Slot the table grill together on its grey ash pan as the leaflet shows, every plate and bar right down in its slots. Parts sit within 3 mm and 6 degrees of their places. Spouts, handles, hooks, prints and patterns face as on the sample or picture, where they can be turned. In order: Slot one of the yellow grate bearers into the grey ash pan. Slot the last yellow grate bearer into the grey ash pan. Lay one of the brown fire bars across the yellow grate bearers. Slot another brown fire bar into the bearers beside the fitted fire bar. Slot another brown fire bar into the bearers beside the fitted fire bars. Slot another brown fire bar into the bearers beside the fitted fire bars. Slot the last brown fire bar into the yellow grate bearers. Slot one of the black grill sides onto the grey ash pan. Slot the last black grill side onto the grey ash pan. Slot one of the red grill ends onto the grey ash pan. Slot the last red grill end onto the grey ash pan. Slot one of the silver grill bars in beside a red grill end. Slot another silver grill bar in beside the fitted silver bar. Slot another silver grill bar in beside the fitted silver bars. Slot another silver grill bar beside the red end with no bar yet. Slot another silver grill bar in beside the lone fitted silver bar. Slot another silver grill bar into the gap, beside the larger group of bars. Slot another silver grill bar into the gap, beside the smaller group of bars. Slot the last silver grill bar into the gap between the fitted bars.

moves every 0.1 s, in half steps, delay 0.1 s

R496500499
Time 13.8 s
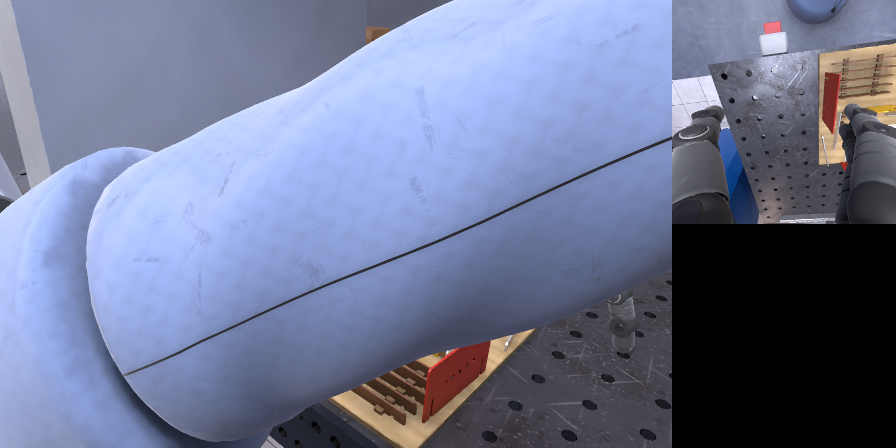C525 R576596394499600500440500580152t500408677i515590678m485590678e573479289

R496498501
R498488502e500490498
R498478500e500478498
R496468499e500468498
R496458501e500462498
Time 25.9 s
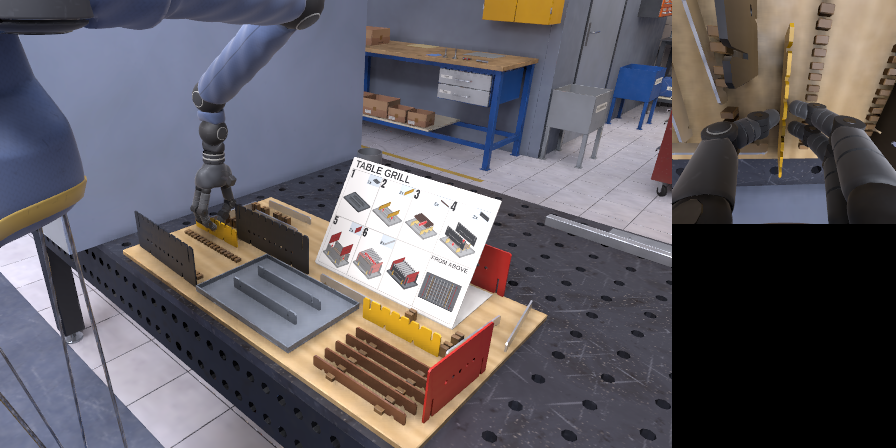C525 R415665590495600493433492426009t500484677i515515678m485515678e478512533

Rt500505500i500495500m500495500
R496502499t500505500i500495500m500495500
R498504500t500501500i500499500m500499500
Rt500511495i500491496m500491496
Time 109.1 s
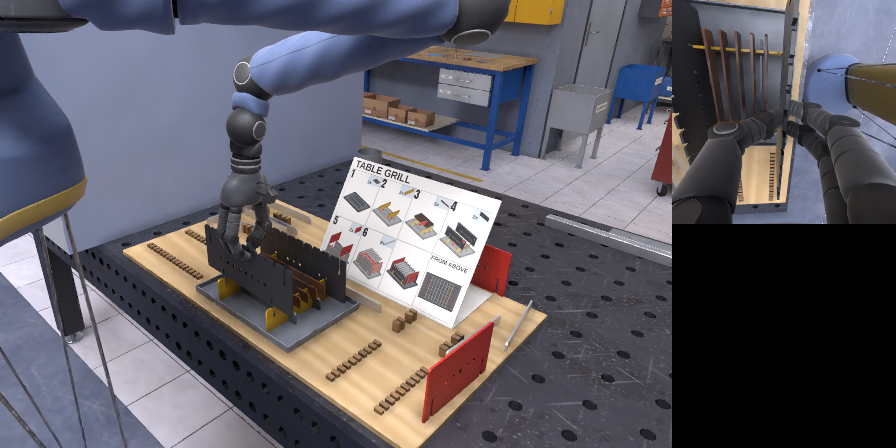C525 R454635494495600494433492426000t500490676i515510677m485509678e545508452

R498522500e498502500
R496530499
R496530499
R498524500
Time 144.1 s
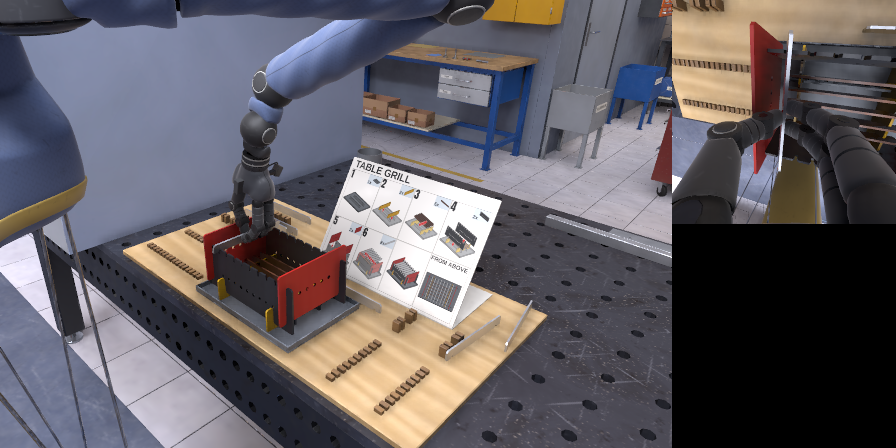C525 R451639524484598515573522435000t500488676i515510678m485510678e543501459

hold
hold
hold
Rt500506498i500495498m500495498
Rt500501500i500499500m500499500
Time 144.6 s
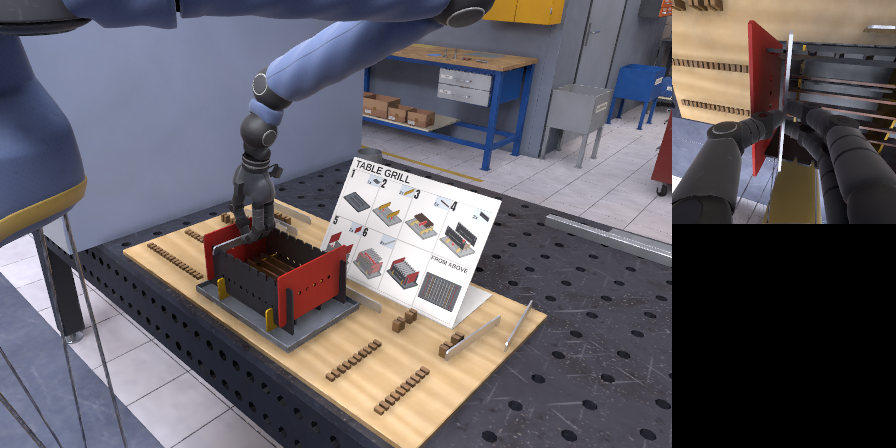C525 R451639524484598515573522435000t500488676i515510678m485509678e543502459

Rt500499500i500502500m500502500
Rt500497500i500503500m500503500
Rt500497499i500504499m500504499
Rt500495500i500505500m500506500
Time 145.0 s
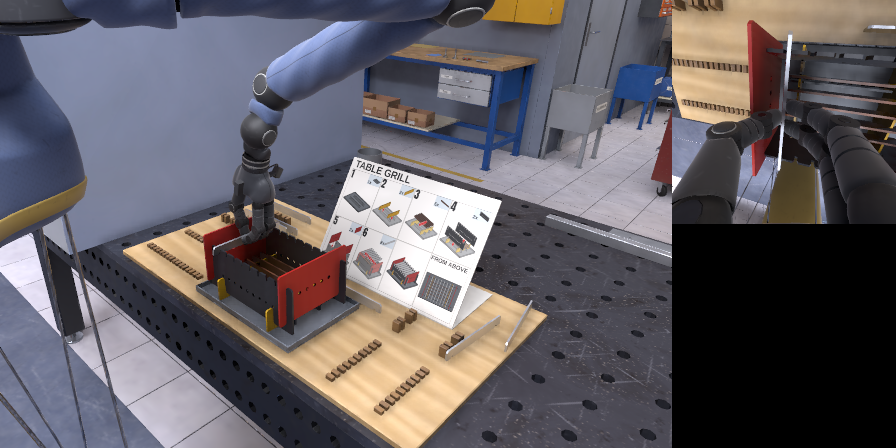C525 R451639524484598515573522435002t500486677i515512678m485511678e543502459

Rt500495500
Rt500495500m500503500
Rt500495500
hold
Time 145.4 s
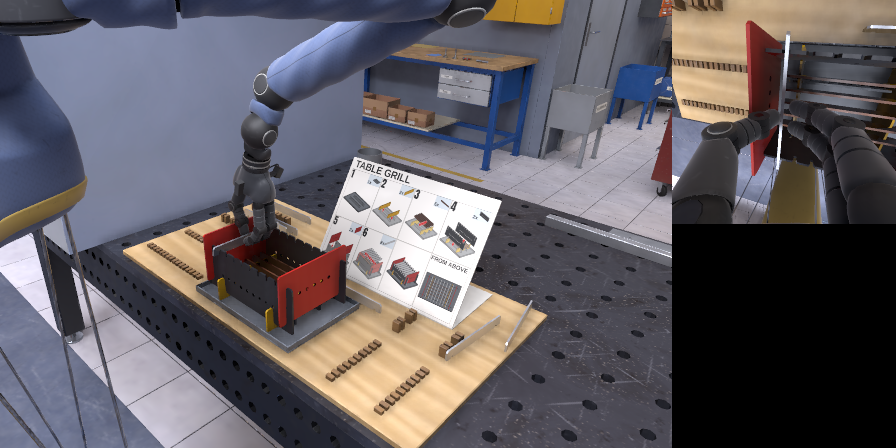C525 R452639524484598515573522435010t500483676i515516678m485516678e543502459

R496500499t500495501
R498496500
R498484498t500495502e503482492
R498466498e504470489
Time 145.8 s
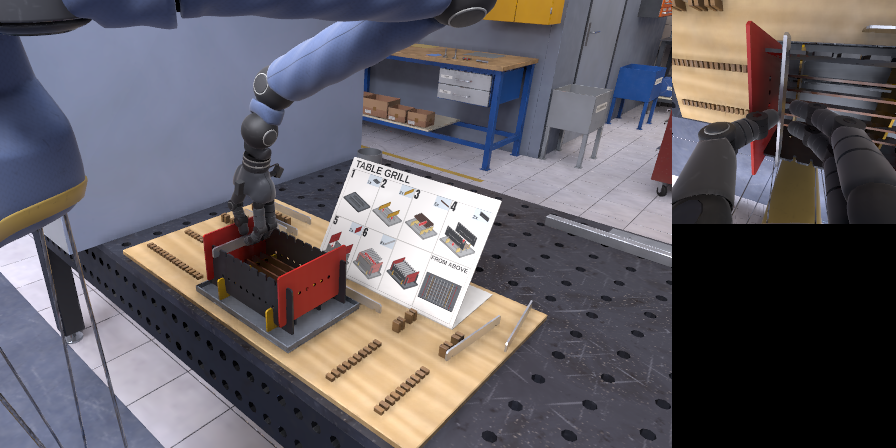C525 R452639524484598515573522435013t500481676i515516678m485517678e544502459

R498452510500506500500t500500501e504468489
R499448528500518500500t500503500e497464504
R500462547498532498500t500504499
R500478569494544497500
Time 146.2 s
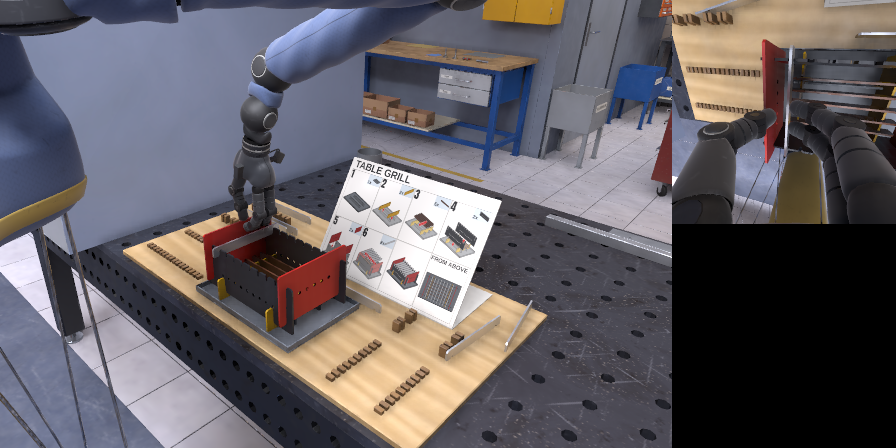C525 R452629527485597517568522431015t500479677i515516678m485517678e543495459

R500492583491550494500
R502500585489552494500e454482590
R502504584487552494500
R502510582487552494500
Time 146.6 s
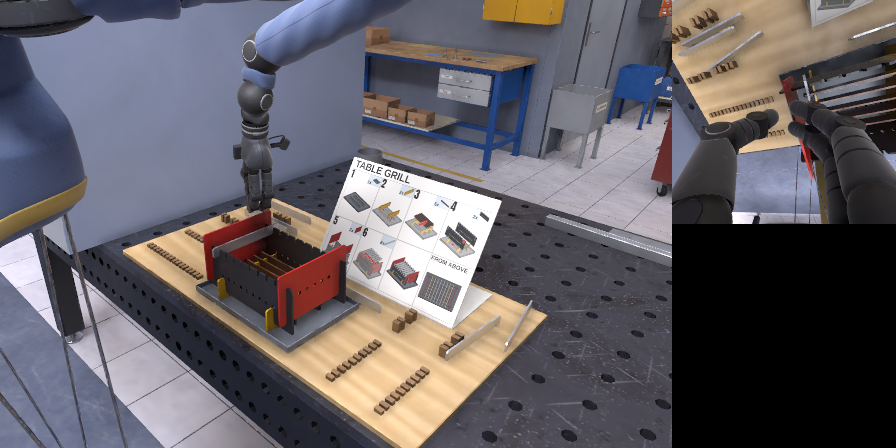C525 R453627544494599514539515409012t500482676i515516678m485517678e535491476

R503528580487552496500
R503550580486550498500
R503566578488548500500e446546570
R504574572490546500500
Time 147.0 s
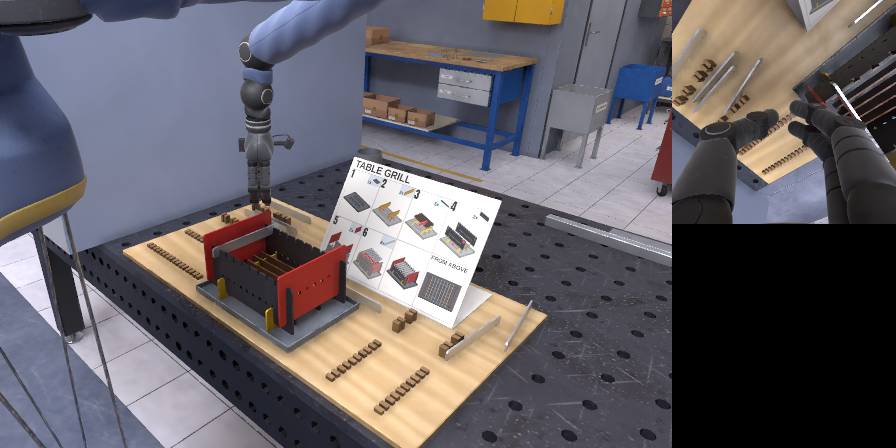C525 R455633562500600503500503400012t500482676i515516678m485517678e524496495

R504576570490544500500
R504574570492544501500
R502572561496540501500
R501560553500534500500
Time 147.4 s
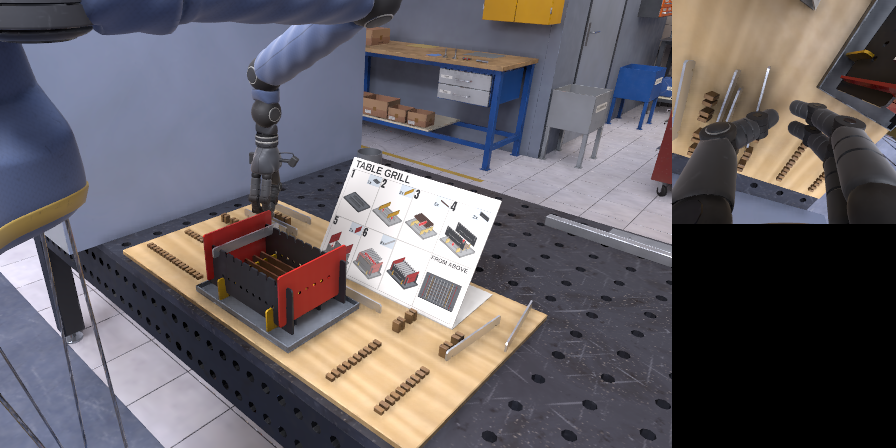C525 R456650579498600494466494406012t500482676i515516678m485517678e513509508

R502548537502524498500
R500536522502514498500e480524513
R500524512502508498500
R497516504
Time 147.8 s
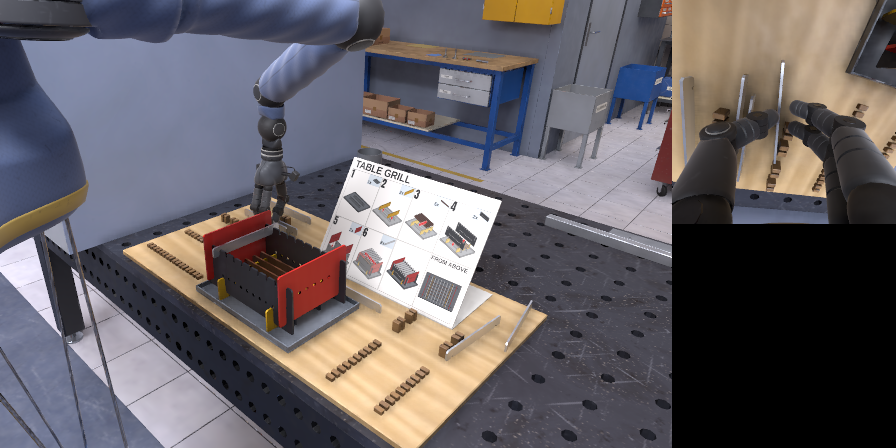C525 R457661588497600493448493415012t500482676i515516678m485517678e506519513

R496510497
R498502500502500500500
R498502500
hold
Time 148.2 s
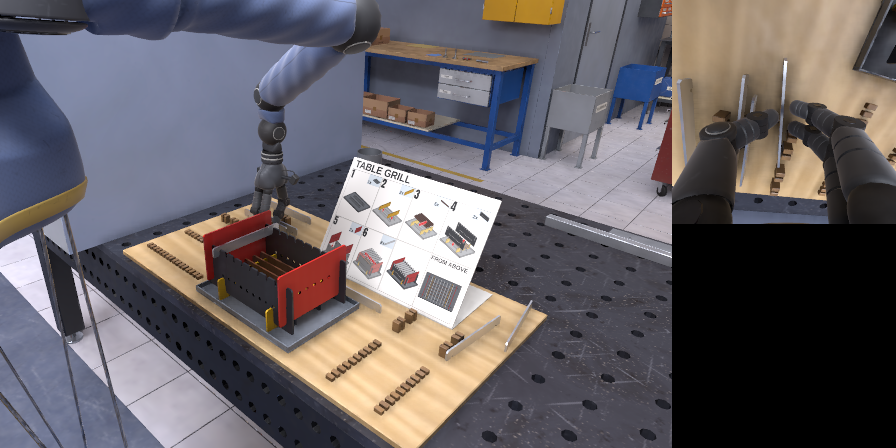C525 R457663588497600494447493416012t500482676i515516678m485517678e505520513

hold
R498510500
R498522498
R498526498502500500500
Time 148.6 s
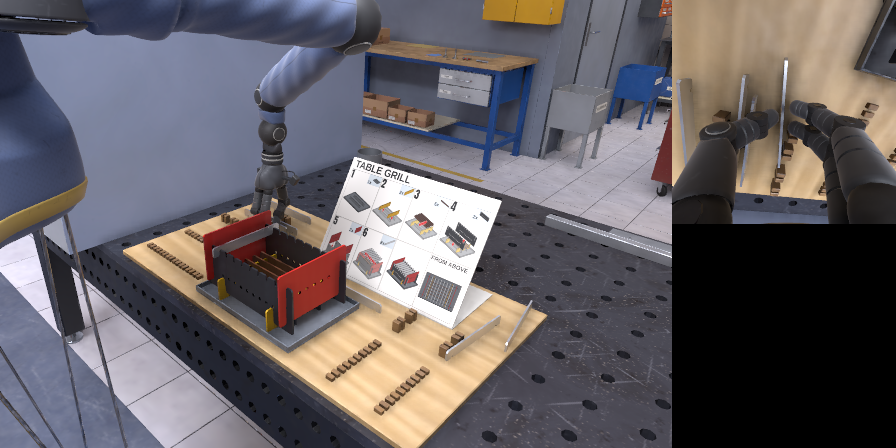C525 R457664588497600494447494416012t500482676i515516678m485517678e505521513

R498522500
R498514498
R498508498
hold
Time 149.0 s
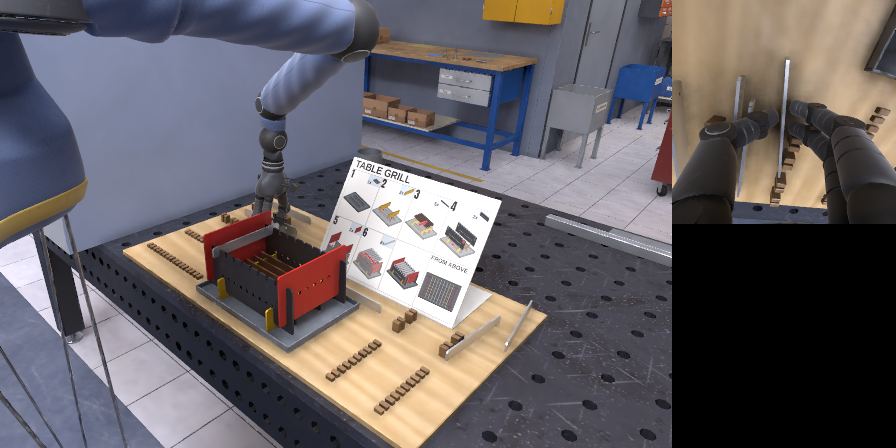C525 R457669588496600495447494416012t500482676i515516678m485517678e505524513

hold
hold
Rt500505500i500495500m500495500
R498502500
R498504500i500495500m500495500
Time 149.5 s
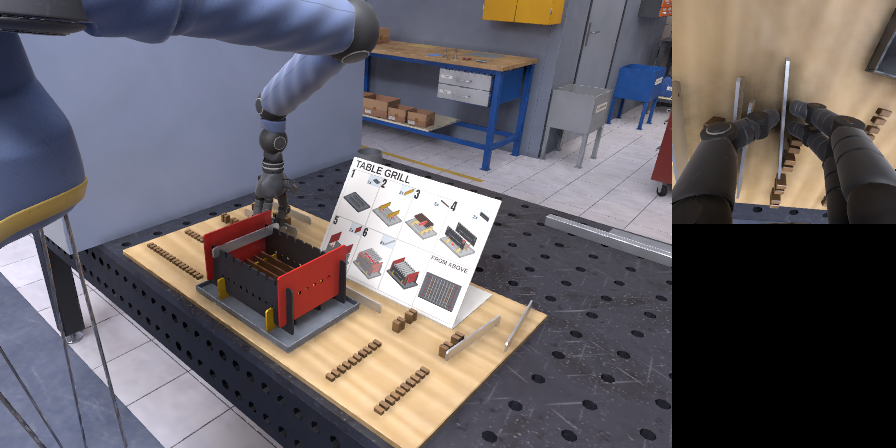C525 R457669588496600495447494416008t500484676i515515678m485515678e505524513

Rt500505500i500495500m500495500
R496502499i500495500m500495500
R496502499t500501500i500499500m500499500
R498502498t500504498i500496498m500497498
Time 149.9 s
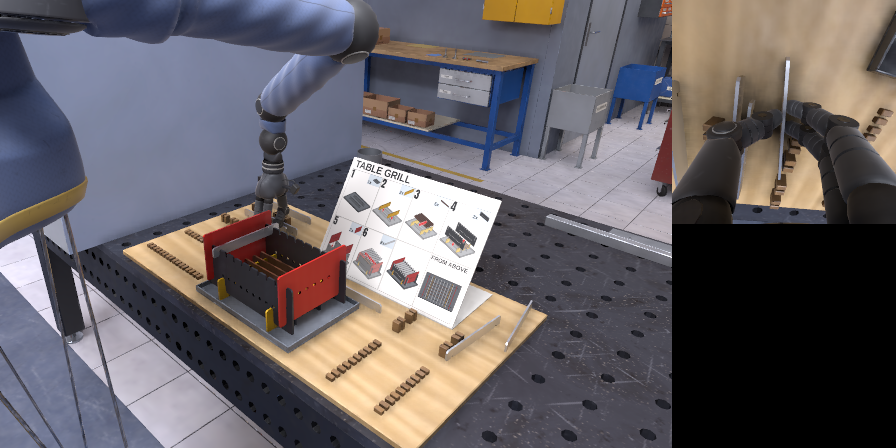C525 R457670588496600495447494416001t500487677i515511679m485510679e505524513

Rt500508496i500494497m500494497
R498500498t500511495i500491496m500492496
R498494500
R498478500t500511495i500491496m500491496
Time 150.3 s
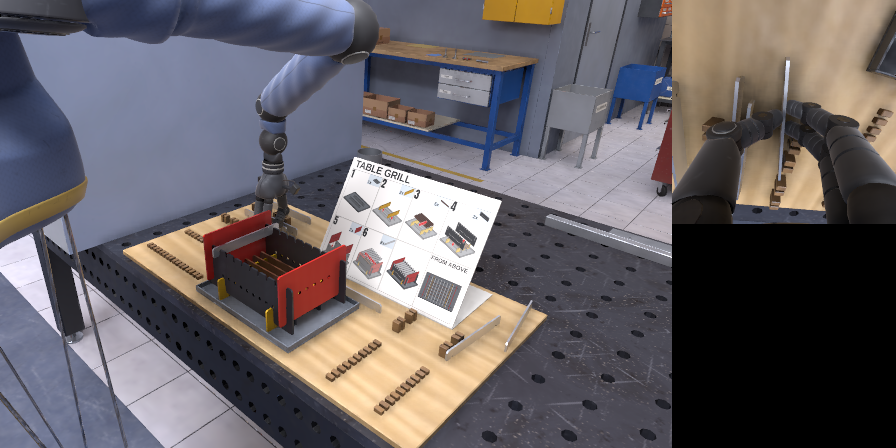C525 R457670588496600495447494416000t500488676i515510678m485510678e505525513

R496458497500498500500
R496436485500492500500
R499424469500482500500e527442486
R501422447500468500500e534434477
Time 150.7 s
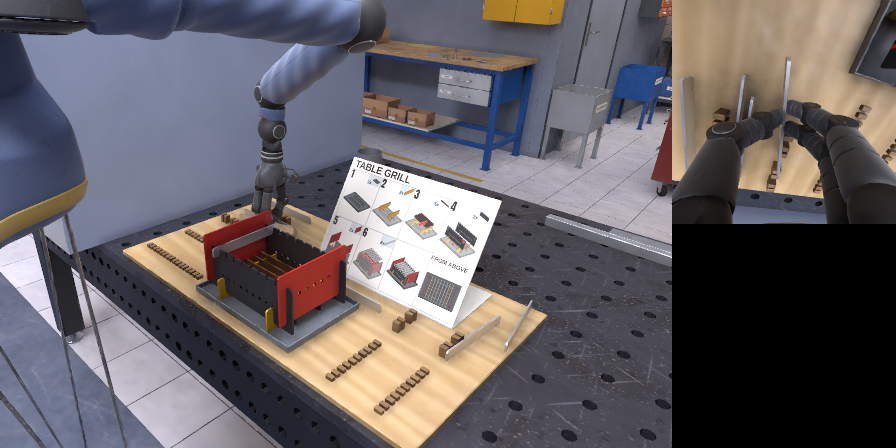C525 R457659586497600495451494413000t500488676i515510678m485510678e508519511

R500424431500458500500e540430466
R502426425500454500500
R501428423500452500500
R501428423502452502500
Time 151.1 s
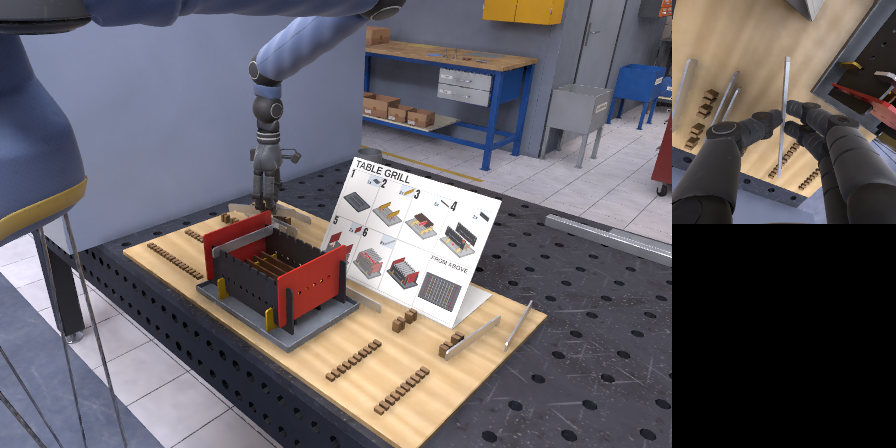C525 R458642572499600496480496402000t500488676i515510678m485510678e517504504

R501430423502450502500
R502438419502450502500
R502448415502448502500e539450440
R503468413500446502500
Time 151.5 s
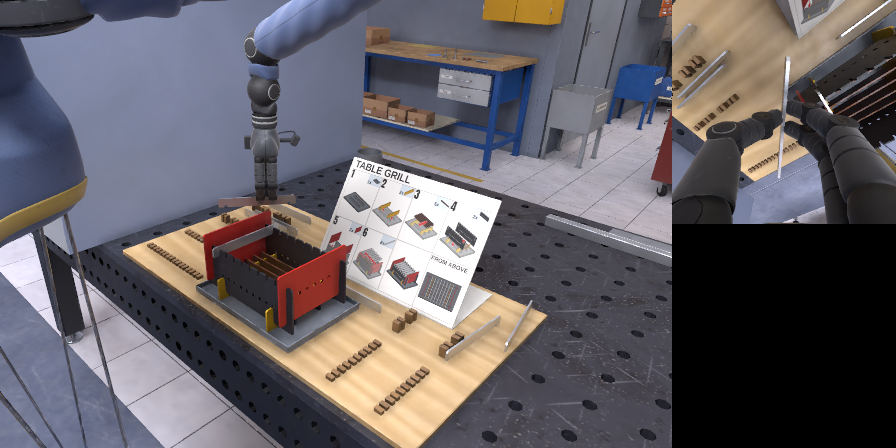C525 R458627554498600499518499402000t500488676i515510678m485510678e526491491

R503488413500446502500
R502504419502450502500
R501514425502452502500
R501526433500458502500e518508465
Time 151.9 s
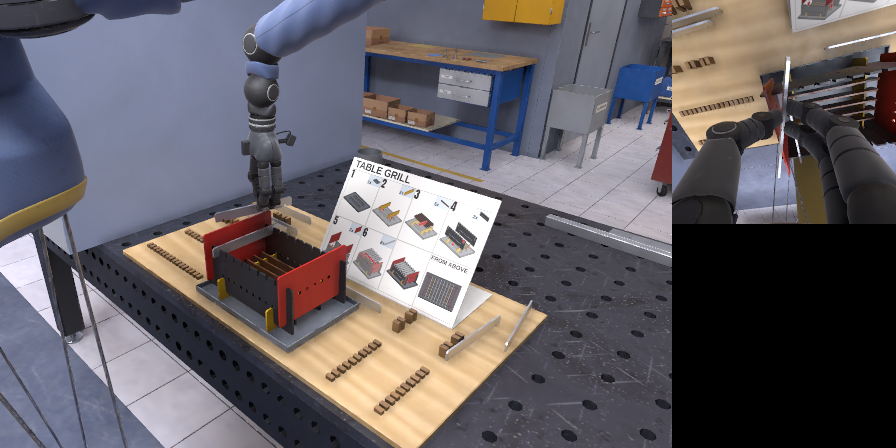C525 R459625536498600500556501417000t500488676i515510678m485510678e534487478

R501534445498466500500e517528470
R498532463498478500500e517548472
R497528479498488502500e514536478
R497518491e506520489
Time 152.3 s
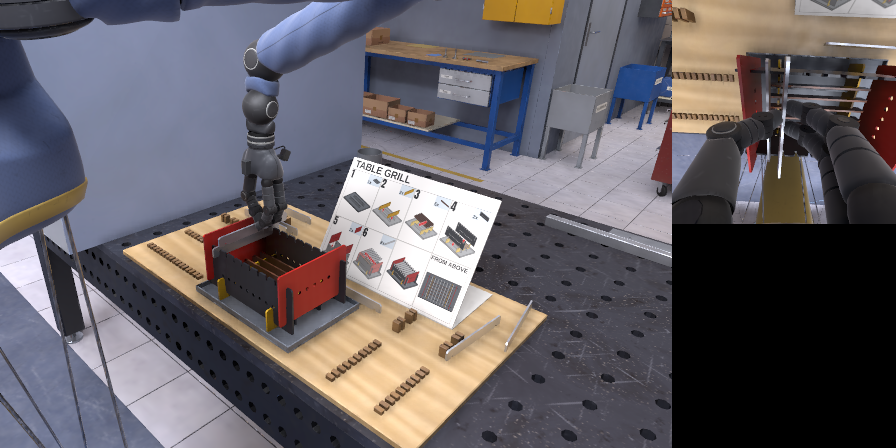C525 R460632525497600499573501432000t500488676i515510678m485510678e538493472

R498510498e501508496
R498506498
R496502499
hold
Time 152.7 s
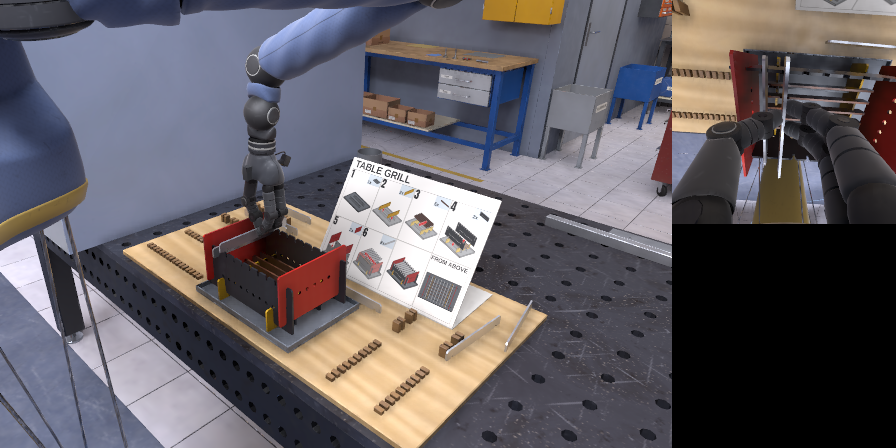C525 R460634525497600498574501432000t500488676i515510678m485510678e538496471

hold
R498500498
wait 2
R498504500498498498500
R498508502496498497500
R498512502
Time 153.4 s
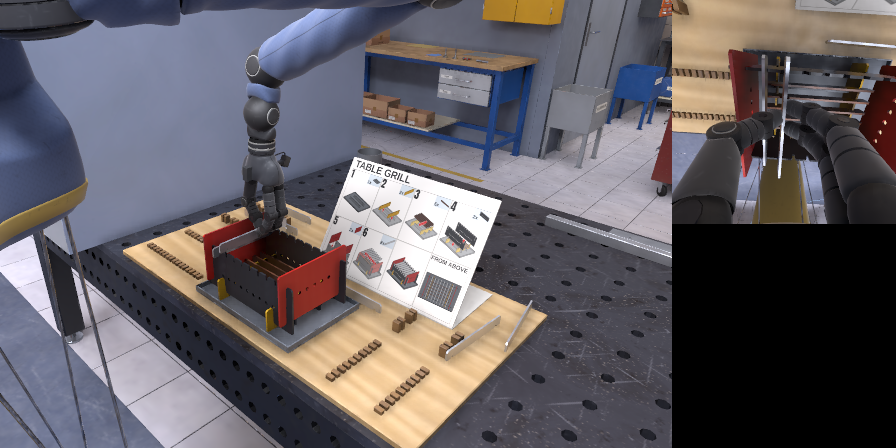C525 R460635525497600498574500433000t500488676i515510678m485510678e538496472

R498518500
R498520498
R498518500
R496514499m500492497
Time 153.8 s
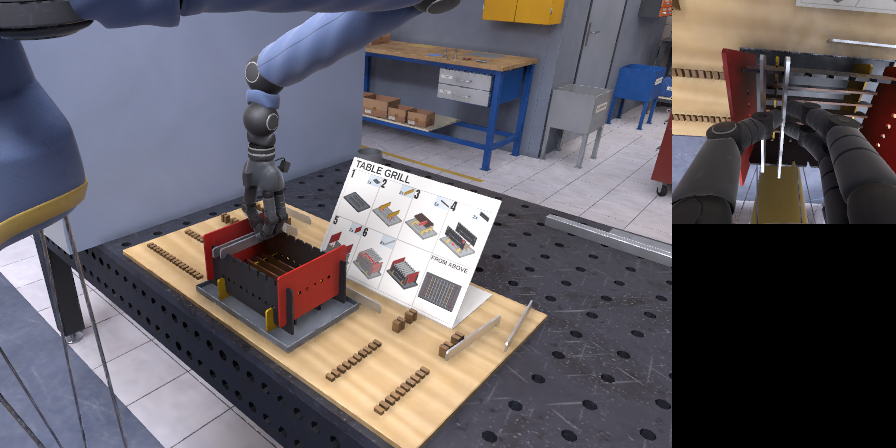C525 R460639525498600497574499433000t500488676i515510678m485510678e537499474

R496508497
hold
R498500500
hold
hold
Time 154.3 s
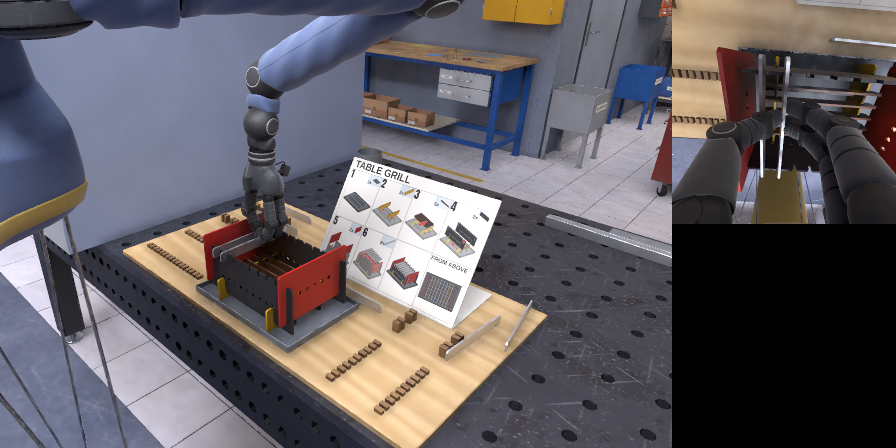C525 R460641525498600497574499433000t500488676i515510678m485510678e537500474

Rt500509497i500494498m500494498
R498498498t500503499i500498499m500498499
Rt500499500i500501500m500501500
R501494496t500498500i500502500m500502500
R500478498t500497500i500503500m500503500
R499460504500504498500t500497499i500504500m500504500
